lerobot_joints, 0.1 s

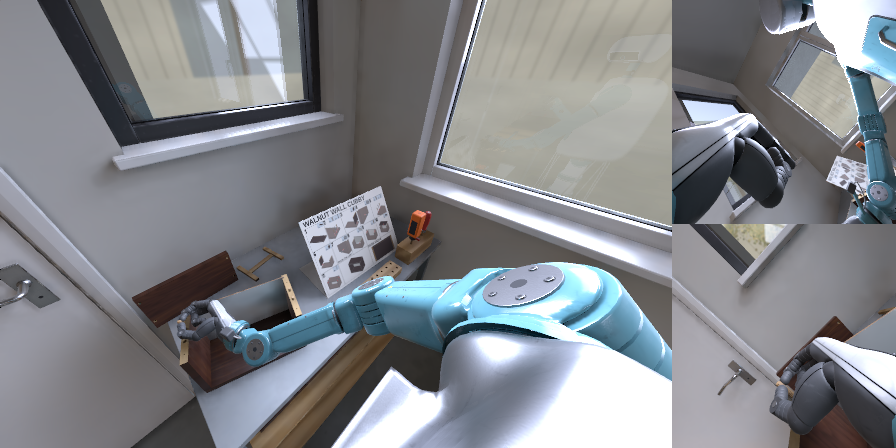R joints 42 19 -79 71 106 37 36, 568 7 983, 48 88 -2, 88 -48 -1, 0, tips 18 36 106, 19 54 108, 7 44 64. L joints 5 27 14 123 116 -71 -60, 355 161 1192, 27 -81 -51, -3 52 -85, 0, tips 21 -44 80, 17 -48 124, 6 -44 74. Torso joints 420. Base. Head -44 37. Camera 98 -61 1491, 58 -56 -59, -70 -72 0
{"right_j1.pos": 41.6, "right_j2.pos": 18.9, "right_j3.pos": -79.4, "right_j4.pos": 71.1, "right_j5.pos": 105.9, "right_j6.pos": 37.3, "right_j7.pos": 35.5, "right_grip.pos": 0, "right_thumb_x.pos": 17.8, "right_thumb_y.pos": 36.3, "right_thumb_z.pos": 106.0, "right_index_x.pos": 19.2, "right_index_y.pos": 54.0, "right_index_z.pos": 107.6, "right_middle_x.pos": 6.5, "right_middle_y.pos": 44.4, "right_middle_z.pos": 64.4, "left_j1.pos": 5.3, "left_j2.pos": 27.1, "left_j3.pos": 13.7, "left_j4.pos": 123.1, "left_j5.pos": 116.2, "left_j6.pos": -71.4, "left_j7.pos": -59.6, "left_grip.pos": 0, "left_thumb_x.pos": 20.8, "left_thumb_y.pos": -44.0, "left_thumb_z.pos": 80.2, "left_index_x.pos": 17.2, "left_index_y.pos": -47.7, "left_index_z.pos": 124.5, "left_middle_x.pos": 6.3, "left_middle_y.pos": -43.6, "left_middle_z.pos": 74.4, "t1.pos": 419.7, "forward.pos": 0.0, "left.pos": 0.0, "turn_left.pos": 0.0, "pan.pos": -44.3, "tilt.pos": 36.5}

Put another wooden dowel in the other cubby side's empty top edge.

{"right_j1.pos": 41.5, "right_j2.pos": 18.7, "right_j3.pos": -79.4, "right_j4.pos": 70.5, "right_j5.pos": 104.9, "right_j6.pos": 37.5, "right_j7.pos": 37.2, "right_grip.pos": 0, "right_thumb_x.pos": 18.4, "right_thumb_y.pos": 38.7, "right_thumb_z.pos": 105.1, "right_index_x.pos": 19.8, "right_index_y.pos": 50.3, "right_index_z.pos": 105.5, "right_middle_x.pos": 6.6, "right_middle_y.pos": 44.5, "right_middle_z.pos": 64.5, "left_j1.pos": 5.3, "left_j2.pos": 27.1, "left_j3.pos": 13.6, "left_j4.pos": 123.1, "left_j5.pos": 116.2, "left_j6.pos": -71.4, "left_j7.pos": -59.6, "left_grip.pos": 0, "left_thumb_x.pos": 20.7, "left_thumb_y.pos": -44.1, "left_thumb_z.pos": 80.3, "left_index_x.pos": 17.1, "left_index_y.pos": -47.6, "left_index_z.pos": 124.4, "left_middle_x.pos": 6.2, "left_middle_y.pos": -43.8, "left_middle_z.pos": 74.4, "t1.pos": 419.7, "forward.pos": 0.0, "left.pos": 0.1, "turn_left.pos": 0.0, "pan.pos": -44.1, "tilt.pos": 36.6}
